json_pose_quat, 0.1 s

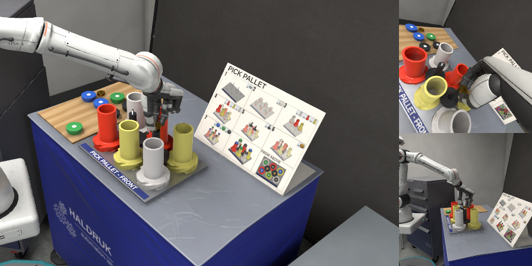R 594 51 179, -1 0 -100, 70 71 -1, 22, tips 21 44 176, 33 86 178, 9 88 178, -14 61 79, -31 59 72. Base. Camera 166 -1123 1053, 36 72 -59, 91 -41 6
{"arm": {"position": [0.594, 0.051, 0.179], "rotation": [0.004, -0.381, -0.925, 0.003], "gripper": 0.022, "thumb": [0.021, 0.044, 0.176], "index": [0.033, 0.086, 0.178], "middle": [0.009, 0.088, 0.178], "ring": [-0.014, 0.061, 0.079], "little": [-0.031, 0.059, 0.072]}, "base": [0.000, 0.000, 0.000]}

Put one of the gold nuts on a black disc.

{"arm": {"position": [0.594, 0.051, 0.175], "rotation": [0.005, -0.383, -0.924, 0.004], "gripper": 0.007, "thumb": [0.023, 0.061, 0.171], "index": [0.032, 0.078, 0.175], "middle": [0.009, 0.078, 0.174], "ring": [-0.014, 0.062, 0.079], "little": [-0.030, 0.059, 0.072]}}
